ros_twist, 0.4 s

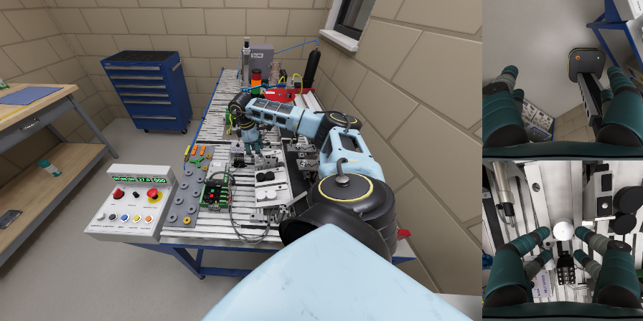R 419 -474 99, -24 -21 -95, -58 81 -3, 32, tips 19 -24 131, 19 24 131, -19 24 131, -19 -24 131. L 379 301 304, 0 0 -100, 0 -100 0, 112, tips 19 66 131, 19 -66 131, -19 -66 131, -19 66 131. Base. Head -46 46. Camera 109 -58 571, 48 -50 -72, -72 -70 0

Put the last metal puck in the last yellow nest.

right_twist: {linear: {x: -0.011, y: -0.007, z: -0.037}, angular: {x: 0.00, y: 0.00, z: 0.00}}
right_gripper: {position: 0.032}
right_thumb: {thumb_x: 0.000, thumb_y: 0.000, thumb_z: 0.000}
right_index: {index_x: 0.000, index_y: 0.000, index_z: 0.000}
right_middle: {middle_x: 0.000, middle_y: 0.000, middle_z: 0.000}
right_ring: {ring_x: 0.000, ring_y: 0.000, ring_z: 0.000}
left_twist: {linear: {x: 0.000, y: 0.000, z: 0.000}, angular: {x: 0.00, y: 0.00, z: 0.00}}
left_gripper: {position: 0.112}
left_thumb: {thumb_x: 0.000, thumb_y: 0.000, thumb_z: 0.000}
left_index: {index_x: 0.000, index_y: 0.000, index_z: 0.000}
left_middle: {middle_x: 0.000, middle_y: 0.000, middle_z: 0.000}
left_ring: {ring_x: 0.000, ring_y: 0.000, ring_z: 0.000}
cmd_vel: {linear: {x: 0.000, y: 0.000}, angular: {z: 0.000}}
head: {pan: 0.00, tilt: 0.00}
